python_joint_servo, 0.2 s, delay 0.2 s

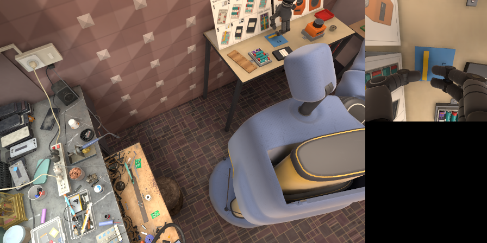R joints 126 38 -131 96 -70 27 -52, 815 -329 852, -1 1 -100, -97 -24 0, 20, tips 0 -22 159, 15 21 160, -15 21 160. Torso joints 459. Base. Camera -240 435 1849, 47 -4 -88, -18 -98 -6
arm.servo_j([2.206, 0.661, -2.294, 1.667, -1.221, 0.464, -0.903])
arm.gripper.move(0.020)
arm.move_thumb(0.000, -0.022, 0.159)
arm.move_index(0.015, 0.021, 0.160)
arm.move_middle(-0.015, 0.021, 0.160)
torso.move(0.459)
base.move(0.000, 0.000, 0.000)

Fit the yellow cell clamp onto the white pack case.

arm.servo_j([2.198, 0.666, -2.295, 1.670, -1.211, 0.444, -0.901])
arm.move_thumb(0.000, -0.021, 0.159)
